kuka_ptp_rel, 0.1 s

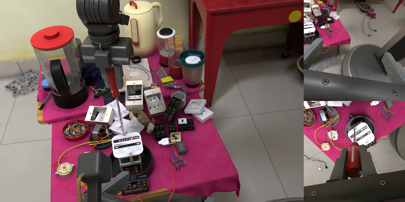R joints 18 24 -5 66 -75 -65 -2, 453 -384 288, 0 0 -100, -96 29 0, 20. L joints 59 28 -103 84 -37 33 -154, 369 45 428, -45 -74 -49, -87 50 5, 110. Torso joints 773. Camera 371 296 808, -1 -75 -66, -99 8 -9

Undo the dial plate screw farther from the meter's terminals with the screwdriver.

R: PTP_REL {A1 1.01, A2 1.38, A3 -3.76, A4 -0.13, A5 0.42, A6 2.52, A7 -10.01}
R: GRIP(0.0)
